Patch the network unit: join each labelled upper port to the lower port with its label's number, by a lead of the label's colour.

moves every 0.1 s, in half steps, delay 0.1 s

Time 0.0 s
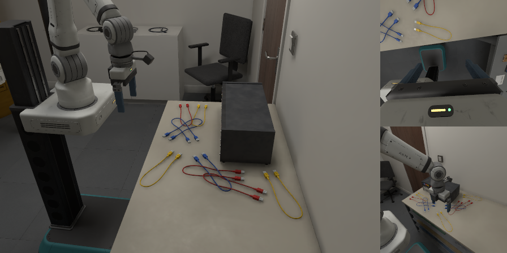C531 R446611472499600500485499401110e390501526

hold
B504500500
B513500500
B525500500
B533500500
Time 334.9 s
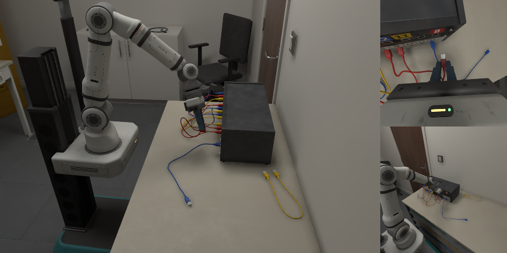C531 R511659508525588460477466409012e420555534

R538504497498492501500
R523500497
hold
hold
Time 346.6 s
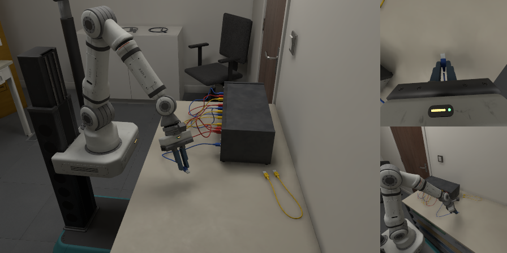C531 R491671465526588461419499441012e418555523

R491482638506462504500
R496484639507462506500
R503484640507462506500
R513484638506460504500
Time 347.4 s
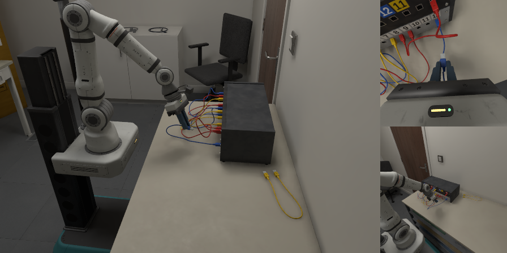C531 R496662521537592484464499407012e400553535

R606488546500470489500
R594498521501480491500
R570502505500488494500
R547502498498496496500
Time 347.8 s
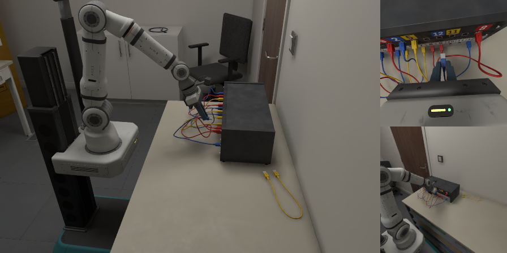C531 R516660532545589493486499401012e414554535

R524500496
hold
hold
R500500500
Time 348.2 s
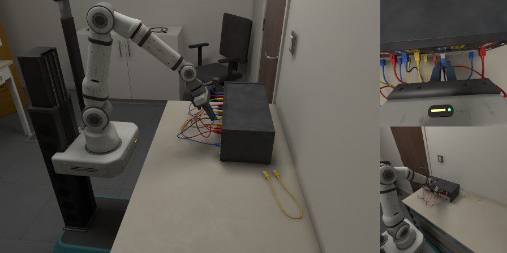C531 R523660532546588493488499401012e419555535

hold
hold
hold
R504500500
R514500498
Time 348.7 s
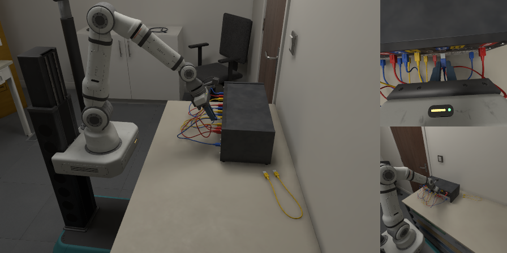C531 R523660532546588493487499401012e419555535

R521500498
R523500497
R523500499
R525500498
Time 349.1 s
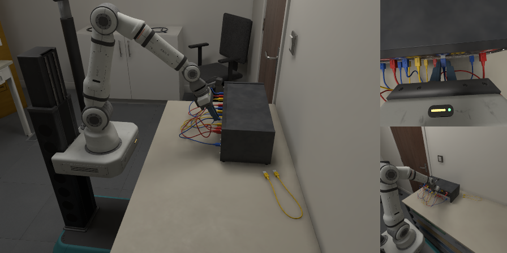C531 R527660532546589493487499401012e422555535

R523500499
R519500499501498497500
hold
hold
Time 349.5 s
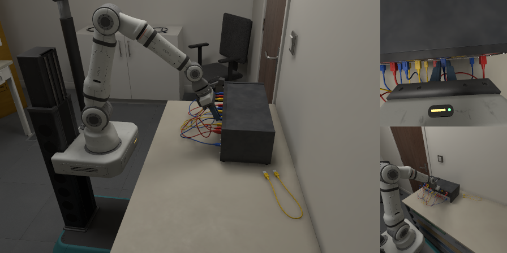C531 R528660531545589494488499401012e425556535

R517500499
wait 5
R503502501499500498500
R501500502500500496512
hold
